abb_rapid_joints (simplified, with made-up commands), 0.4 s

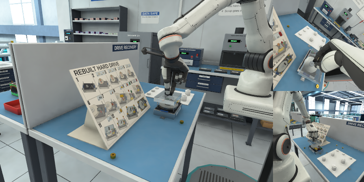R joints -49 28 99 -57 103 116, 444 274 119, 0 -4 -100, 2 -100 4, 7, tips 21 53 176, 33 81 178, 9 81 178, -15 61 79, -32 60 72. Torso joints 590. Base. Camera 218 1053 369, 45 -84 -31, -88 -48 4
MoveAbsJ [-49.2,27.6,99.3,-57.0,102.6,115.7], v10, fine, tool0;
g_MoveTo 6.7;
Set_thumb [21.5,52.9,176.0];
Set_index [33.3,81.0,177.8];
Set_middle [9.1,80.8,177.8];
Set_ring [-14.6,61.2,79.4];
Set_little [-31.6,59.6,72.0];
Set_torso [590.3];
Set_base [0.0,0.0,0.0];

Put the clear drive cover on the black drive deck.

MoveAbsJ [-47.1,25.0,104.2,-56.6,98.8,116.9], v80, fine, tool0;
g_MoveTo 0.0;
Set_thumb [22.8,70.3,169.9];
Set_index [31.7,72.4,174.9];
Set_middle [8.3,72.3,174.2];
Set_ring [-14.9,61.6,79.2];
Set_little [-30.6,59.7,72.6];
